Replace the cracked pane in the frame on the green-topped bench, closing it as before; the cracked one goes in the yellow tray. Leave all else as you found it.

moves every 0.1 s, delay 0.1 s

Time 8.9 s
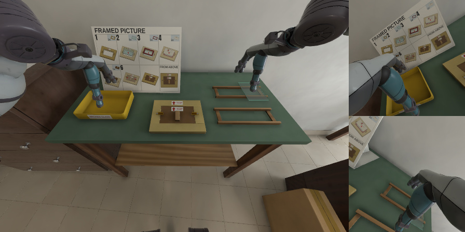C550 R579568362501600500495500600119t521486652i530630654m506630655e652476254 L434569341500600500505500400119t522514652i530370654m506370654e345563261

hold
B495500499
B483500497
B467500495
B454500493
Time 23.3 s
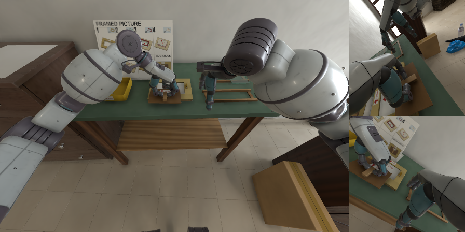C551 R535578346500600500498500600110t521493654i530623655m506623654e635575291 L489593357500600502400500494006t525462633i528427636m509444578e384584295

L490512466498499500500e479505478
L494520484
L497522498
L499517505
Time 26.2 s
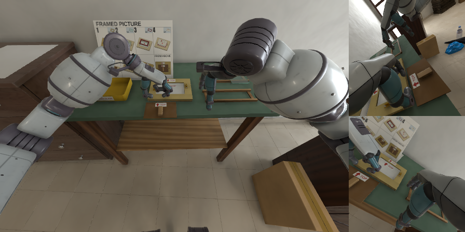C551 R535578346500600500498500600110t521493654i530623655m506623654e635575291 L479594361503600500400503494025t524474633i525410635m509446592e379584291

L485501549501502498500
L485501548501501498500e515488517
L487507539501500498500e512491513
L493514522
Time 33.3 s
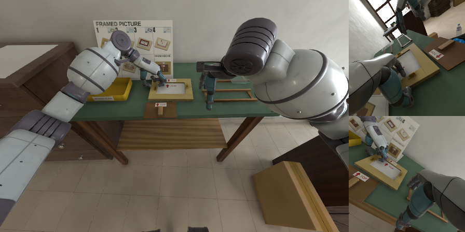C550 R535578346500600500498500600110t521493654i530623655m506623654e635575291 L472601389507600500400507501021t524471634i525413635m509446593e391581302

Li500505500
Li500505500
Li500505500
Li500505501
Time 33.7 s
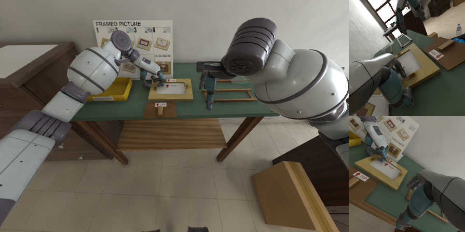C550 R535578346500600500498500600110t521493654i530623655m506623654e635575291 L473601389507600500400507501021t524473634i526418635m509446593e391581302

Lt500496499i500502499m500500499
Li500502499m500500497
L498503501t500495499i500503499
L499499500500500501500t500497499m500500497
L500495500500500503500i501505499m500500498
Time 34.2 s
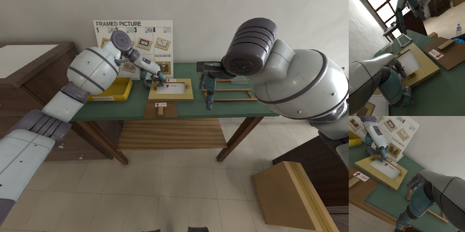C550 R535578346500600500498500600110t521493654i530623655m506623654e635575291 L472601389506600500400506501018t524470634i526417635m509445590e391581302

L502491500500500505500m500500498
L503486500500500507500i501506498
L505481500500500510500
L505479498501500510500t500497499i501507498m500500498e504477512
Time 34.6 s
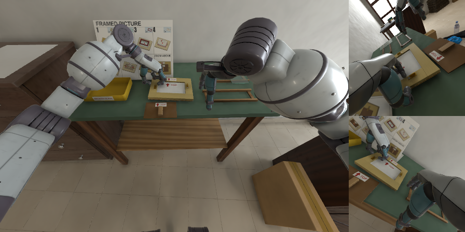C551 R535578346500600500498500600110t521493654i530623655m506623654e635575291 L473597388498600500400498501018t524470634i526417636m509445588e392577304

L504484491501502508500
L501492483500503505500t500496498i501508497m500500498
L500497477500503501500
L499500473499503499500t499492497i502510496m500500498
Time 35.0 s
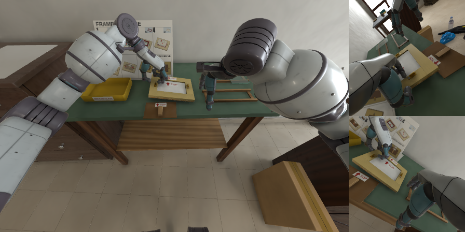C551 R535579346500600500498500600110t521493654i530623655m506623654e635575291 L474591384487599501401487504018t526470634i526418636m509445586e392571307

L499500470
L499500468499500500500i502512495m500500498
L499499467500499500500t498491496m500500498
L499500467500498500500
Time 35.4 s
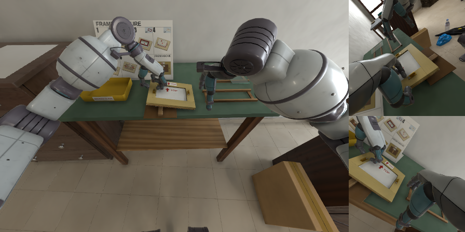C551 R535578346500600500498500600110t521493654i530623655m506623654e635575291 L473591370488599501401488505018t526470634i526418636m509445584e386575301

L499500467t498490496i502513494m500500498e482504485
R496500500 L499500467499499499500
R486500499500500498500e490491514 L499500467t499489495i503514493m500499498
R477500499500500496500e484482524 L499502471499499499500
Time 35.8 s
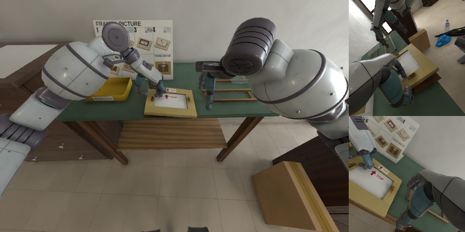C551 R533578346500600500498500600110t521493654i530623655m506623654e635575291 L473591356488599501401488502018t525470634i525418636m509445582e378577294

R473499500501500495500e480479528 L497507482499498496500t499487495i503516493m500499498
R472500500501500495500e477480528 L496512493499499493500
R472500500500500496500e478478526 L495514499499499491500
R473500499500500496500e477477525 L496513500499499492500
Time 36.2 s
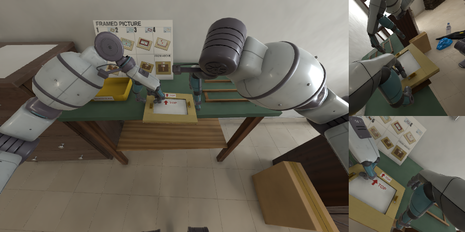C551 R522578346507600501498499600110t521493654i530623655m506623654e627567302 L472595349495600501400495500018t525470635i526418636m509444579e372581287

R473500498500500496500e476477524 L497509500500499494500
R473499499500500496500e475476523 L498506500500499495500
R473499500500499496500e473475522 L499506500500498496500
R472500500500500496500e473474521 L499506500500498496500
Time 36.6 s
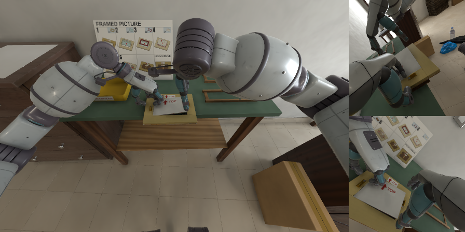C550 R511578346514599501498499600110t521493654i530623655m506623654e616557313 L471598349504600500400504498018t524470635i526418637m509444579e370585281

R472501499500500496500e471474520
R473500499501500496500e472473518
R474501499500500496500e471472516
R477500500500500497500e474475513
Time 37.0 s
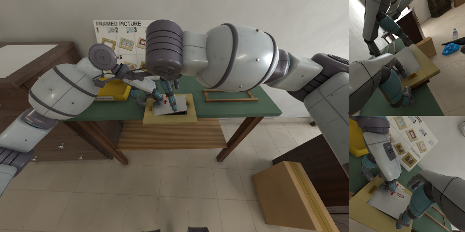C550 R499578345520598502498499600110t521493654i530623655m506623654e604546322 L471598349507600500400507497018t524469634i526418637m509444579e369586280

R486500500e485486507
hold
R501500501
hold
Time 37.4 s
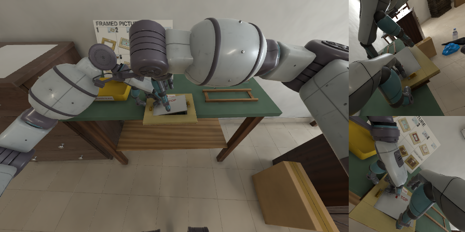C550 R494578345522597502498499600110t521493654i530623655m506623654e597539326 L471598349507600500400507497018t524469634i526418637m509444579e369586280

hold
hold
R500501501
R500501502
hold
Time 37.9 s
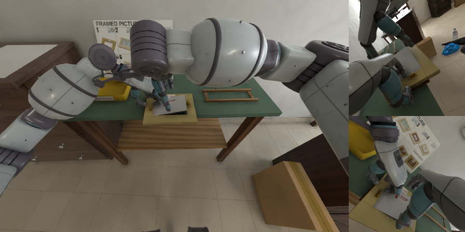C550 R494578345522598502498499600110t521493654i530623655m506623654e597539325 L471598349507600500400507497018t524469634i526418637m509444579e369586279

hold
R501502500e501495499 Lt500489496i502514493m500500499
R501505500e502491499 L500505501t500495498i501507497
R501505500e503490499 Lt500501500i501500500m500500501
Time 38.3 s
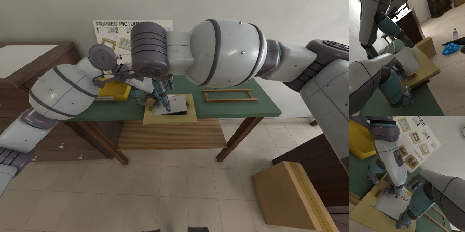C550 R495579346522597502498499600110t521493654i530623655m506623654e597539325 L471599349507600500400507497018t524469634i526418637m509444579e369587279

R502506500e503491499 Li500499500m500500501
R502505501e503490499
R501505501e502491499 Lt500502500i499498501
Re501494500 L499505500500500498500t500502500i499497501
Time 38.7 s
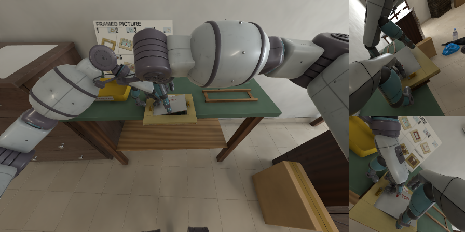C550 R495582346522597502498499600110t521493654i530623655m506623654e599534325 L471599349507600500400507497019t524470634i526418636m509444580e369587279

R501501500 L499506500500500495500t500502500
L499506501500500493500i499496501
R500500501 L500505501501500493500t500499500i500496502
Lt500498500
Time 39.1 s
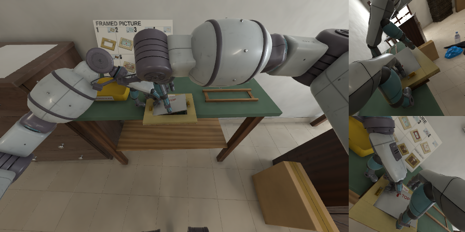C550 R496581346522598502498499600110t521493654i530623655m506623654e599533325 L471599349516599500401516497022t524473634i526416635m509444580e368589276

L500504500
Li499497502
Lt500499500
Li499497503
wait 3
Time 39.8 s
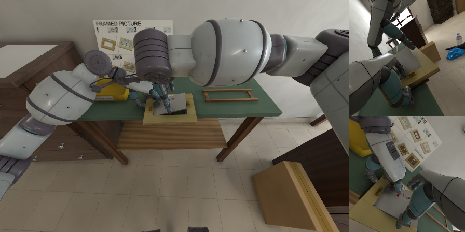C550 R496582346522598502498499600110t521493654i530623655m506623654e599533325 L471599349518598501402518497020t523470634i526415636m509444580e367590275

Li500496502
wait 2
R500512500500500497500e495492502 Li499496503
R500522500501500495500e491486503
R500519501e493487502
R500511501500500499500e497490501
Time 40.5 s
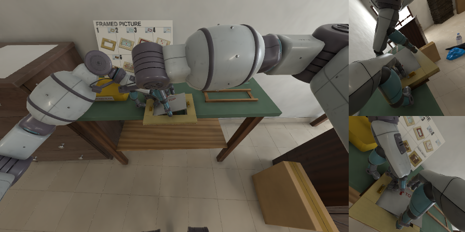C550 R496588346526596503498498600110t521493654i530623655m506623654e597530326 L471600349518598501402518497020t523470634i526415637m509444580e367591275

Re499495500
hold
hold
Li499496502
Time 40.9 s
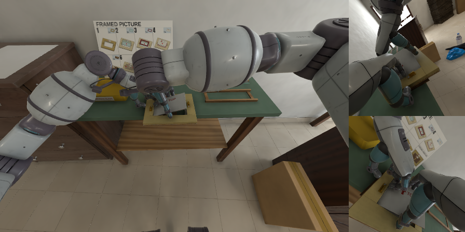C550 R496590346527596502498498600110t521493654i530623655m506623654e596528326 L471600350518598501402518497020t524470634i526415637m509444580e367590275

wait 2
Rt500502500i500498500m500496500e500494500
Rt500504500i500496500m500495500e499489500
R500500500m500495500
Rt500503500i500497500m500495500 Li500497502
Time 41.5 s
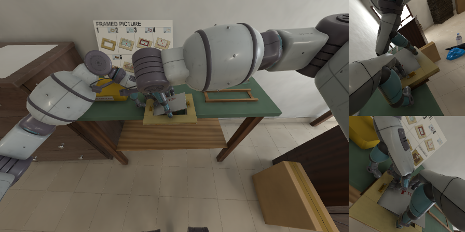C550 R496589346527596502498498600105t521495654i530621655m506620654e596525326 L471599349518598501402518497020t524470634i525415637m509444580e367590275

Rt500503500i500497500m500495500
Rt500503500i500497500m500500501
Rt500498500i500500499m500501500
Rt500507501i500497501m500497500
Rt501517502i500490502m500493500
Rt501525502i500485502m500490500 Li499497501
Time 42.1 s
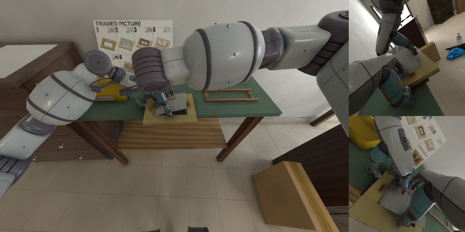C550 R496589346527596502498498600100t521497654i530618655m506618655e596524326 L471599349518598501402518497021t524470634i526415637m509444580e367590275

Rt501523501
hold
L502500500
L502495500i500498502
R502499501e501494499 L501489500
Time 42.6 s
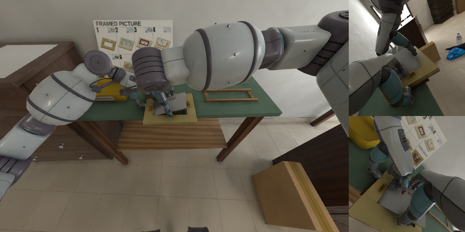C550 R496589346527596502498498600096t521500654i530616655m506616655e596524326 L471599349518598501402518497021t523470634i525414637m509444580e367590275

R506496500e504487497 L498484500i500501500
R513491500e513487494 L486485499500500503500i500501498m500501502
R520488500e521490490 L476489499499499505500t500499500i500501498m500501507e488484497
R525487501e528492487 L482494500499499504500t500499499i500501498m500502509
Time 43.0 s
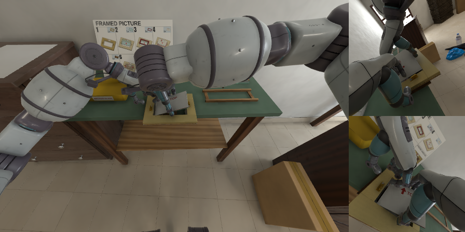C551 R499587346527596503498498600096t522500654i530616655m506616655e599520324 L469593349516599501401516497021t524470634i525413637m509444580e366587276

R529486501500500501500e532494484 L493498500i500501499m500501509
R535488502500500503500e543498478 Lm500500506
R540489503499500505500e550500471 Lm500499504
R542489505499500505500e551500467
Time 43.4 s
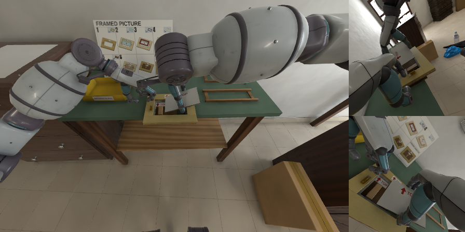C550 R511582346525597503498498600096t522500654i530616655m506616655e614518317 L464593349512599500401512496018t524469633i525414636m509446591e364584275

R542493507500500505500e547508466
R543498514500500507500e549516461
R545502520499500508500
R546504524500501508500
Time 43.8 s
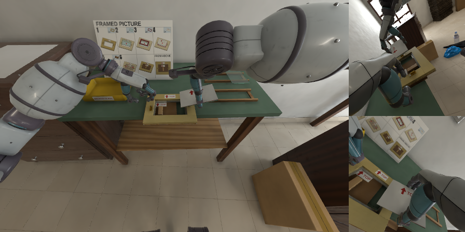C550 R529579350516599502498498600096t522500654i530616655m506616655e635522302 L464593349512599500401512496019t524469633i525414636m509445593e364584275

R546507525500501509500
R546507527500500509500e533511458
R546507526500500509500e530509459
R545507526501500509500e525508462
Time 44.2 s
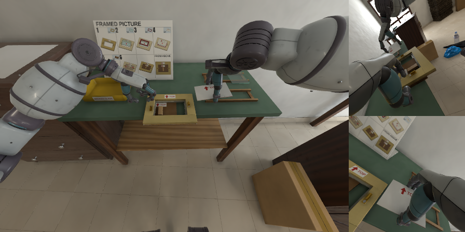C550 R548582360504600501498499600096t522500654i530616655m506616655e652528283 L464593349512599500401512496019t524469633i525414636m509445593e364584275

R542507524501500508500e519507468 L500500500
R527504516500500505500
hold
R499500501t499522501
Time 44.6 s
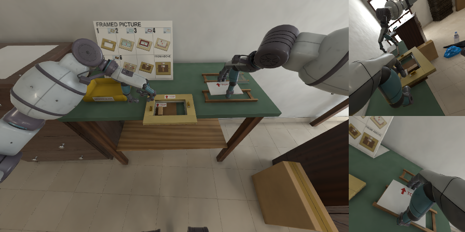C550 R564585370493600501498499600096t522500654i530616655m506616655e659531271 L464593349512599500401512496019t524469633i525414636m509445593e363585275

R498499500501501500500
hold
hold
hold
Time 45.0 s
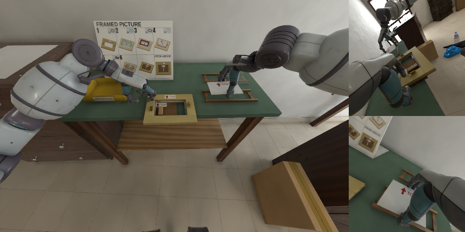C551 R564585370492600501498499600096t521500654i530616655m506616655e660531271 L464593349512599500401512496019t524469633i525414636m509445593e364585275

hold
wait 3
R500499499
hold
Rt501522501i499487501m501491500
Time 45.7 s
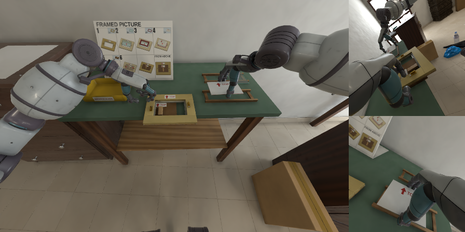C551 R564585370492600501498499600096t521500654i530616655m506616655e660531271 L464593349512599500401512496019t524469633i525414636m509445593e364585275

R500500500
hold
R500506500500499501500
R500515500500499502500
R501521500500500503500
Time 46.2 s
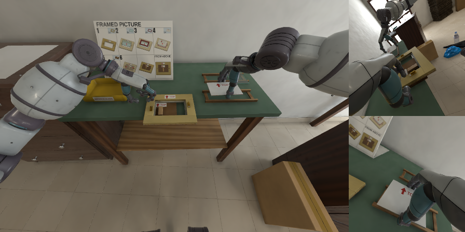C550 R564587370492600501498499600096t521500654i530616655m506616655e660532270 L464593349512599500401512496019t524469633i525414636m509445593e364585275

R501522500
R500518500500500502500
R500512500
R500506500
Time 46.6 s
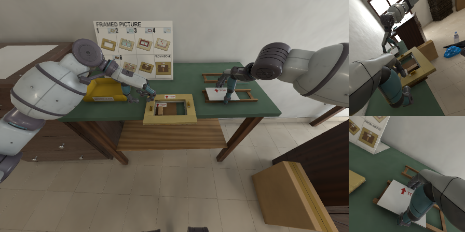C551 R564595370488599501498499600096t521500654i530616655m506616655e660535269 L464593349512599500401512496019t524469633i525414636m509445593e364585275

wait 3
Rt501511501i500493501m500496500
Rt500501500i500500501m500500501
Rt500499500i500501500m500501500
hold
Rt500500501i500501500m500501500
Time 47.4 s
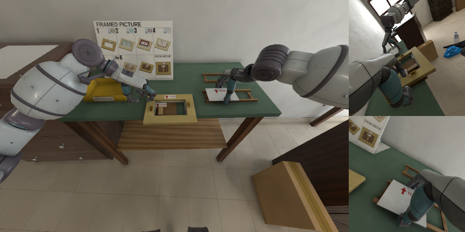C550 R564596370488599501498498600100t521497654i530618656m506618655e661536269 L464593349512599500401512496019t524469633i525414636m509445593e364585275

R500502499t500500501m500502500
Rt500499500i500502500m500503500
Ri500501500
R501496501499501500500
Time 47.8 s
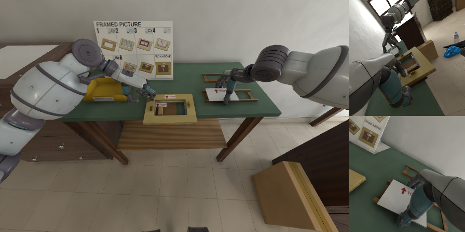C550 R564596370488599502498498600102t521497654i530620656m506619655e661536269 L464593349512599500401512496019t524469633i525414636m509445593e364585275

R502487503499502500500t500501500i500499500m500502500
R504478506499504500500t500499500i500500499m500503500e498490504
R507473510499508499500m500502500e497488507
R511478513500513499500t501498500i500502500e495491509
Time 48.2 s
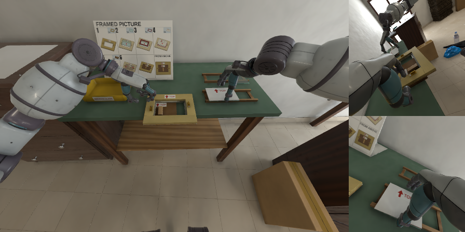C550 R565589371488599501503499600104t521496654i530619655m506622655e660533269 L464593349512599500401512496019t524469633i525414636m509445593e364584275

R513489516499517499500i500502500
R514498517499519499500t501499500i500502500
R513501518499519499500
R514502518500519498500
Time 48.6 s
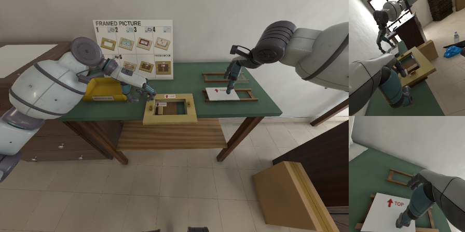C550 R571584378489599503528500596107t521494654i530622655m506622655e658530274 L464592349512599500401512496019t524469633i525414636m509445593e364584275

R514501518500519498500
R514501518500519498500
R514501519499520498500e487496519
R514502519499520499500e486496519
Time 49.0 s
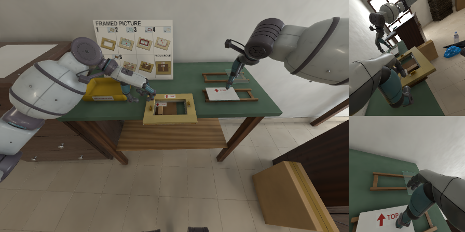C550 R578584386492600505554500584108t522494654i530622655m506622655e654531281 L464592349512599500401512496019t524469633i525414636m509445593e364584275

R514501519500519499500e486498518
R514502518500519498500e486500518
R514502518499519498500e484500520
R514502518499519498500e483500520
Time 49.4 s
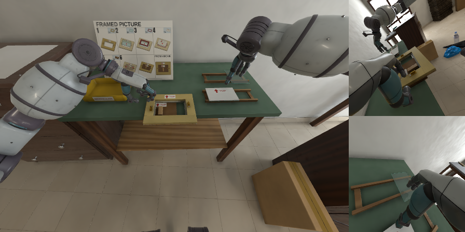C550 R584585394494600506576501565108t522494654i530622655m506622655e648530289 L464593349512599500401512496019t524469633i525414636m509445593e364584275

R514501519499519498500e482500520
R514501519500520498500e482500519
R514502518500520498500e481501519
R514502518499519498500e481501518
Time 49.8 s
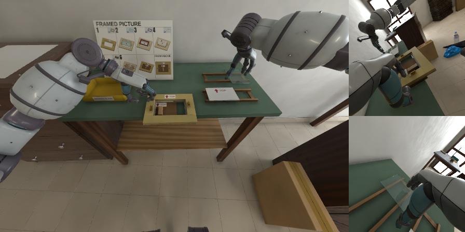C550 R590586402497600506592500540108t522494654i530622655m506622655e640530297 L464593349512599500401512496019t524469633i525414636m509445593e364584275

R514502519499519499500e478501521
R514503519500519499500e478502520
R514501519500519498500e477501519
R511500514500515498500
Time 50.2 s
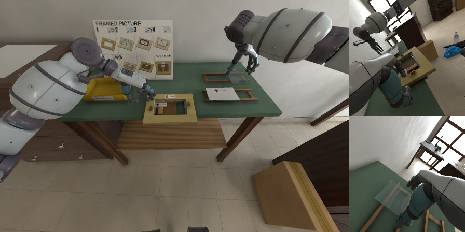C551 R597586410500600506599500512108t522494654i530622655m506622655e632530305 L464592349512599500401512496019t524469633i525414636m509445593e364584275

hold
hold
hold
R500500500500500500500
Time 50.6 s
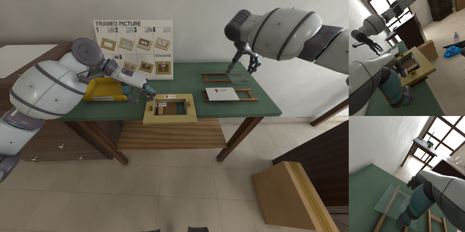C550 R599586412501600505600499502108t522494654i530622655m506622655e627531309 L464592349512599500401512496019t524469633i525414636m509445593e364584275

hold
R500501500
hold
hold
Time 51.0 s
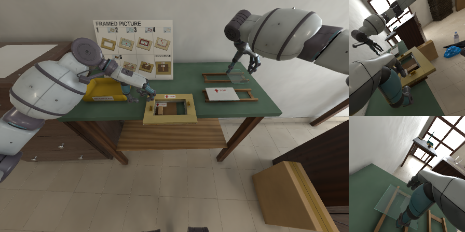C551 R599586412501600505600499502108t522494654i530622655m506622655e627531309 L464592349512599500401512496019t524469633i525414636m509445593e364584275

hold
R499513500
R498524500499500500500
R498523500
R499513500
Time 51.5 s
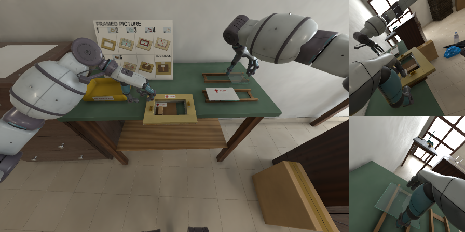C550 R598591412501600505600499502108t522494654i530622655m506622655e626533309 L464592349512599500401512496019t524469633i525414636m509445593e364584275

R500505499
hold
R501500500
hold
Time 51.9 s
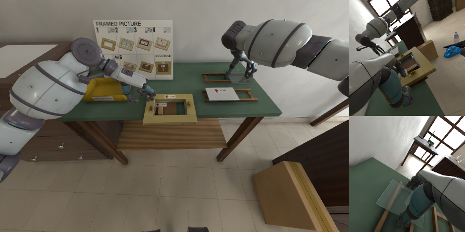C550 R598595412501600505600499502108t522494654i530622655m506622655e626535309 L464592349512599500401512496019t524469633i525414636m509445593e364584275

hold
hold
Rt500501500i500497500m499497500
Rt500503500i500496500m499496500
Ri500496500m500496500
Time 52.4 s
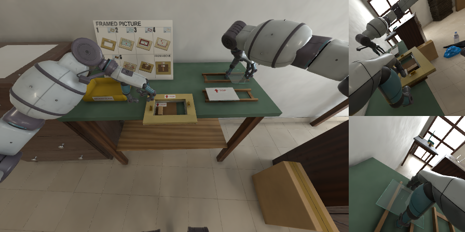C550 R598595412501600505600499502106t522495654i530620655m506621655e626535309 L464592349512599500401512496019t524469633i525414636m509445593e364584275

Rt500503500i500496500m500495500
Ri500496500m500500499
Rt500498500i500501500
Rt500508501i500496501m500498500
Rt500518502i500490501m500494501
Rt500525501i500484501m500491500
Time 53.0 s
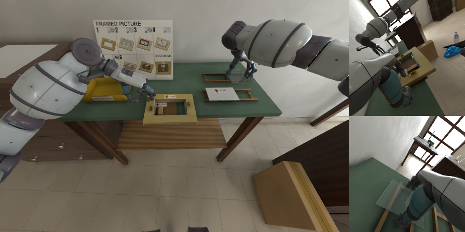C551 R598595412501600505600499502101t522496654i530617655m506618654e626535309 L464592349512599500401512496019t524469633i525414636m509445593e364584275

hold
R499497500t501522501i499484501m500491500
R499491500
R500484500e501490499
